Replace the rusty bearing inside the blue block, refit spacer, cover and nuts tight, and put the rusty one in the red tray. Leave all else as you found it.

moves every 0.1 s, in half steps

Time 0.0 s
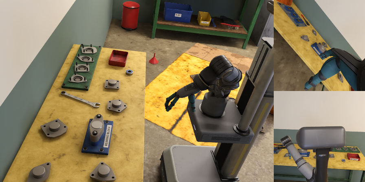C535 R563662451500600500400500496081t513490603i518589604m503590605e625660508

R499498502
B501502500
B504508499
B508516498
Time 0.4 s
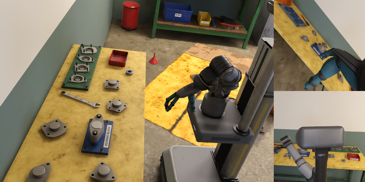C535 R563662450500600500400500496081t513490603i518589604m503590605e624661507

R497502501 B513525497
B517532497
B521540496
B524546495
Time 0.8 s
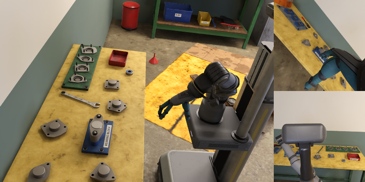C535 R554662436500600500400500497081t513490603i518589604m503590605e618660495

B527552494
B530557494
B532561493
B534564493
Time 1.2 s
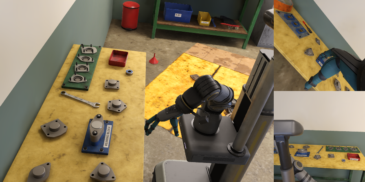C535 R541662414500600500400500499081t513490603i518589604m503590605e606660473

B535566493
B535566493
B535566492
B534565492
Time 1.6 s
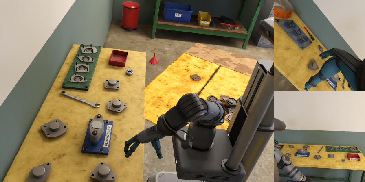C535 R524662389500600500400500501081t513490603i518589604m503590605e591660446

B533563493
B530559494
B528554494
B526548494
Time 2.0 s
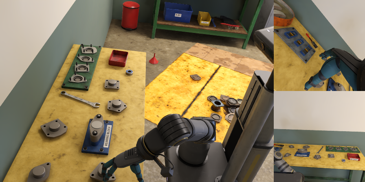C535 R510662367500600500400500502081t513490603i518589604m503590605e577660423

B523542495
B519536496
B514529497
B510520498
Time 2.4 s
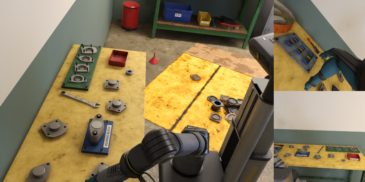C535 R501662354500600500400500504081t513490603i518589604m503590605e568660408

B506512499
hold
hold
hold
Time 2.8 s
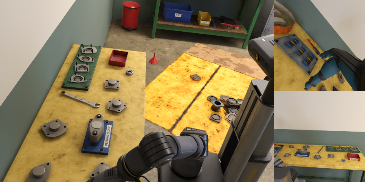C535 R500662353500600500400500504081t513490603i518589604m503590605e567660405

hold
hold
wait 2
R499492502e500494500
R499480502e500480500
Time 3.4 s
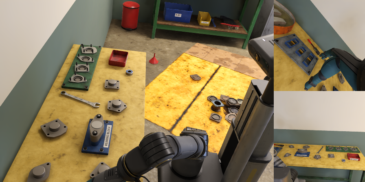C535 R500662353500600500400500504081t513490603i518589604m503590605e567660405

R499462502e497464501
R499444502e482454505
R499432502e463452509
R498432503e468450508
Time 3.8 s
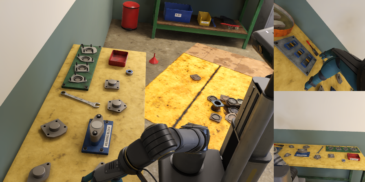C535 R500654353500600500400500504081t513490603i518589604m503590605e564654406

R498438503e480448506
R499442502e489448502
R499442502e493446503
R499442502e500444500
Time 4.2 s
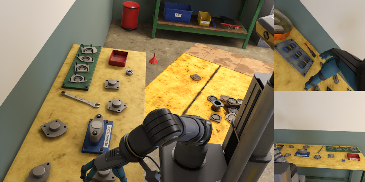C535 R500644353500600500400500504081t513490603i518589604m503590605e561645406

R499446502e518438495
R501458503e544436488
R501474503e538456489
Re525476495
